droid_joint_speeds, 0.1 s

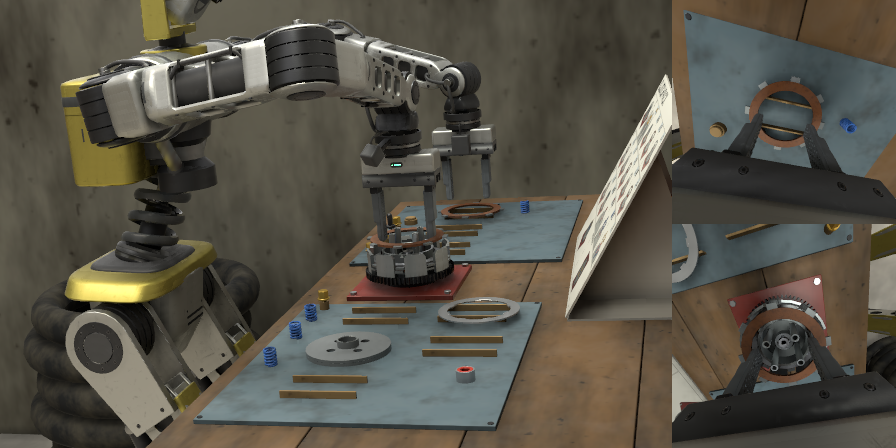R joints 100 13 -107 101 -83 74 -4, 381 6 79, 0 0 -100, -100 0 0, 64. L joints 104 78 -119 100 -90 75 -69, 394 430 46, 0 0 -100, 100 1 0, 57. Torso joints 391. Base. Camera 801 -1585 471, -31 93 -22, 95 29 -10

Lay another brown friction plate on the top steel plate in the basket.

[-0.02, 0.00, -0.01, 0.00, -0.02, -0.01, -0.08, 0.37, 0.00, 0.00, 0.00, 0.00, 0.00, 0.00, 0.00, 0.48, 0.000, 0.000, 0.000, 0.00]
